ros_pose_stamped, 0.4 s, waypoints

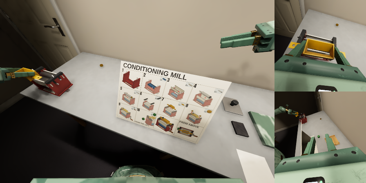R 526 -316 348, 45 81 -38, 87 -49 0, 34. L 569 601 181, 78 -25 -57, -31 -95 -1, 91. Base. Head 0 50. Camera 178 1 487, 64 0 -77, 0 -100 0
right_pose: {position: {x: 0.5260, y: -0.3158, z: 0.3484}, orientation: {x: -0.718, y: -0.419, z: -0.479, w: 0.282}}
right_gripper: {position: 0.0338}
left_pose: {position: {x: 0.5690, y: 0.6008, z: 0.1807}, orientation: {x: 0.873, y: -0.141, z: 0.461, w: 0.071}}
left_gripper: {position: 0.0913}
base: {forward: 0.0000, left: 0.0000, turn_left: 0.000}
head: {pan: 0.001, tilt: 0.872}

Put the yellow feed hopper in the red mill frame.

right_pose: {position: {x: 0.5264, y: -0.3164, z: 0.3480}, orientation: {x: -0.718, y: -0.418, z: -0.479, w: 0.282}}
left_pose: {position: {x: 0.5686, y: 0.6011, z: 0.1759}, orientation: {x: 0.874, y: -0.141, z: 0.460, w: 0.069}}
left_gripper: {position: 0.0813}
base: {forward: -0.0001, left: -0.0001, turn_left: 0.000}
head: {pan: 0.001, tilt: 0.871}
